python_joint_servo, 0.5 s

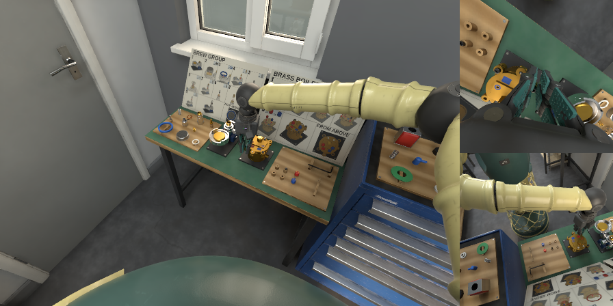R joints 98 -1 69 84 101 70 -112, 690 264 839, 0 0 -100, -22 97 0, 9. Torso joints 624. Camera 121 36 1471, 59 31 -74, 46 -89 0
arm.servo_j([1.708, -0.020, 1.198, 1.459, 1.764, 1.220, -1.950])
arm.gripper.move(0.009)
torso.move(0.624)

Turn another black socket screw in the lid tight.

arm.servo_j([1.750, -0.072, 1.136, 1.415, 1.843, 1.170, -1.123])
arm.gripper.move(0.000)
